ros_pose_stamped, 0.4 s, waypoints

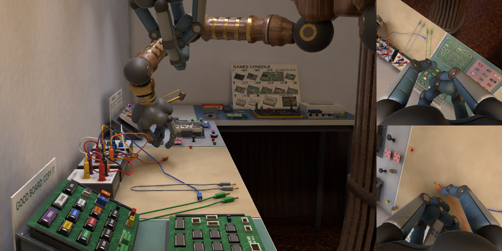R 580 -232 66, -24 -44 -86, 42 76 -50, 0, tips 0 21 148, 20 0 179, 0 -24 105, -20 0 179. L 543 365 363, -23 -30 -93, -95 26 15, 0, tips 0 -20 149, 20 0 179, 0 25 106, -20 0 179. Base. Camera 581 1174 383, -6 -98 -18, -100 6 0
right_pose: {position: {x: 0.5799, y: -0.2320, z: 0.0655}, orientation: {x: -0.241, y: -0.935, z: 0.253, w: 0.064}}
right_gripper: {position: 0.0000}
right_thumb: {thumb_x: 0.0000, thumb_y: 0.0210, thumb_z: 0.1478}
right_index: {index_x: 0.0195, index_y: -0.0002, index_z: 0.1793}
right_middle: {middle_x: 0.0000, middle_y: -0.0244, middle_z: 0.1048}
right_ring: {ring_x: -0.0198, ring_y: 0.0000, ring_z: 0.1792}
left_pose: {position: {x: 0.5432, y: 0.3651, z: 0.3634}, orientation: {x: 0.607, y: -0.772, z: 0.047, w: 0.185}}
left_gripper: {position: 0.0000}
left_thumb: {thumb_x: 0.0000, thumb_y: -0.0202, thumb_z: 0.1491}
left_index: {index_x: 0.0201, index_y: -0.0001, index_z: 0.1789}
left_middle: {middle_x: 0.0000, middle_y: 0.0246, middle_z: 0.1062}
left_ring: {ring_x: -0.0201, ring_y: -0.0004, ring_z: 0.1792}
base: {forward: 0.0000, left: 0.0000, turn_left: 0.000}

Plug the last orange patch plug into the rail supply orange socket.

right_pose: {position: {x: 0.5821, y: -0.2277, z: 0.0427}, orientation: {x: -0.260, y: -0.907, z: 0.318, w: 0.089}}
right_thumb: {thumb_x: 0.0000, thumb_y: 0.0258, thumb_z: 0.1442}
right_middle: {middle_x: 0.0000, middle_y: -0.0256, middle_z: 0.1118}
right_ring: {ring_x: -0.0202, ring_y: 0.0000, ring_z: 0.1794}
left_pose: {position: {x: 0.5433, y: 0.3654, z: 0.3633}, orientation: {x: 0.607, y: -0.772, z: 0.048, w: 0.185}}
left_thumb: {thumb_x: 0.0000, thumb_y: -0.0258, thumb_z: 0.1416}
left_index: {index_x: 0.0202, index_y: 0.0000, index_z: 0.1784}
left_middle: {middle_x: 0.0000, middle_y: 0.0254, middle_z: 0.1136}
left_ring: {ring_x: -0.0203, ring_y: -0.0002, ring_z: 0.1786}
base: {forward: 0.0001, left: -0.0001, turn_left: 0.000}
